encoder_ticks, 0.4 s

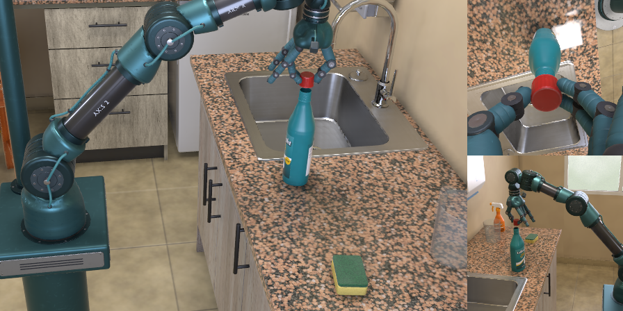R joints 3 35 41 0 105 -168, 646 -33 306, -1 0 -100, -97 26 1, 26, tips 0 -23 143, 35 88 140, 12 21 146, -12 21 146, -35 88 140. Camera 145 -1454 1050, 19 81 -55, 98 -19 5
2083,2445,2511,2049,3241,134,26,0,-23,143,35,88,140,12,21,146,-12,21,146,-35,88,140

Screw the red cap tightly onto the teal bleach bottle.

2078,2451,2501,2057,3245,127,11,0,-3,135,35,88,141,12,3,140,-12,4,140,-35,88,141
